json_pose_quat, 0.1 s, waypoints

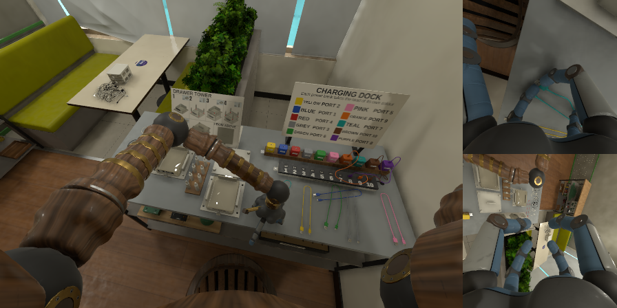R 621 -127 810, 0 71 -71, 71 50 50, 56, tips 0 -38 179, 38 0 179, 0 38 179, -38 0 179. L 379 -167 3, 0 -1 -100, 55 84 0, 9, tips 0 13 163, 138 0 164, 0 -15 163, -138 0 164. Base. Head 0 54. Camera 111 -3 885, 58 0 -81, 0 -100 0
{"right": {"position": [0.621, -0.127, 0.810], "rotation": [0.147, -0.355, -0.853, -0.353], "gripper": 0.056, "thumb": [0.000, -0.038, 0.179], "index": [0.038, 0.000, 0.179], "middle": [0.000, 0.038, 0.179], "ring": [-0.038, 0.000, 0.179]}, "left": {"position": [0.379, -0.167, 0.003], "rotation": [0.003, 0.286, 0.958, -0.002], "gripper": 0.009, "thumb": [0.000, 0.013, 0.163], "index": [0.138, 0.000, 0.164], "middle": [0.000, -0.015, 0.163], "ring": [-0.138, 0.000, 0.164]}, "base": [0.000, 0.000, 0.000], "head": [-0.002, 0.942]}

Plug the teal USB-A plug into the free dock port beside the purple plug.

{"right": {"position": [0.621, -0.127, 0.809], "rotation": [0.146, -0.359, -0.852, -0.352], "gripper": 0.057, "thumb": [0.000, -0.039, 0.179]}, "left": {"position": [0.377, -0.165, 0.005], "rotation": [-0.002, 0.286, 0.958, 0.000], "gripper": 0.000, "thumb": [0.000, 0.008, 0.159], "index": [0.130, 0.000, 0.170], "middle": [0.000, -0.007, 0.158], "ring": [-0.138, 0.000, 0.165]}, "head": [0.000, 0.955]}
